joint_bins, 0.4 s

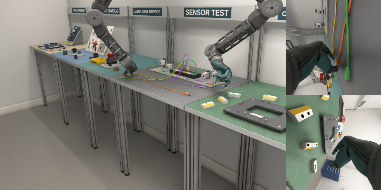R joints 32 40 -111 97 -107 92 -22, 0 -248 97, -79 17 -59, -22 -98 0, 15, tips 15 26 124, 15 68 125, 7 43 74, -10 40 66. L joints -12 44 -47 74 -71 -45 74, 333 460 20, 36 72 -60, -90 45 0, 15, tips 15 -26 124, 15 -68 125, 7 -43 74, -10 -41 66. Torso joints 673. Base. Camera -1339 -510 539, 84 43 -34, 44 -90 -6

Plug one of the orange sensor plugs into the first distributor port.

128 128 128 128 128 128 128 40 128 128 128 128 128 128 128 128 128 128 128 128 130 124 126 120 122 128 134 41 128 128 128 128 128 128 128 128 128 128 128 128 128 128 128 128
